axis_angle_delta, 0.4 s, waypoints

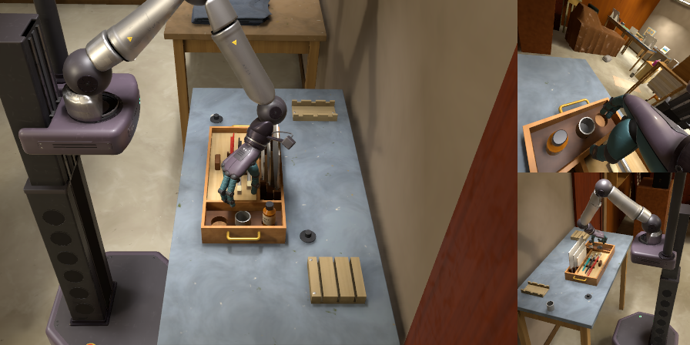R 442 -147 105, 4 -14 -99, -81 -59 5, 60, tips 15 9 124, 24 84 126, 7 84 125, -10 40 66, -21 39 59. Base. Camera 446 -1165 1108, 3 74 -67, 100 -2 2

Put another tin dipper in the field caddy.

position: -0.8 12.0 1.0; rotation: 0.00 0.14 0.99 36.2; gripper: 6.0; thumb: 0.0 0.0 0.0; index: 0.0 0.0 0.0; middle: 0.0 0.0 0.0; ring: 0.0 0.0 0.0; little: 0.0 0.0 -0.1
base: 0.0 0.1 0.0
